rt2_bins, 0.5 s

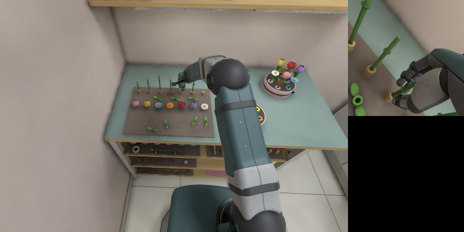R 716 233 65, 0 0 -100, 95 31 0, 15, tips 15 32 124, 24 62 126, 7 62 125. Camera 11 183 790, 56 8 -82, 14 -99 0

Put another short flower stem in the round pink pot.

0 128 128 128 128 128 128 253 128 132 128 128 122 128 128 123 128
